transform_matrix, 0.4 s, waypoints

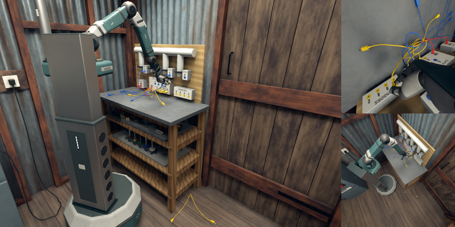R 531 -340 1019, 26 -82 -51, 48 57 -67, 1, tips 16 34 125, 16 56 126, 6 45 63. Base. Camera -915 -795 1325, 90 26 -35, 29 -96 1
matrix: -0.839 0.476 0.265 0.531 0.063 0.568 -0.820 -0.340 -0.541 -0.671 -0.507 1.019; gripper: 0.001; thumb: 0.016 0.034 0.125; index: 0.016 0.056 0.126; middle: 0.006 0.045 0.063
base: 0.000 0.000 0.000

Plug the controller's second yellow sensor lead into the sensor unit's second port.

matrix: -0.871 0.296 0.391 0.565 -0.167 0.572 -0.803 -0.348 -0.461 -0.765 -0.449 0.936; gripper: 0.000; thumb: 0.017 0.054 0.117; index: 0.020 0.036 0.117
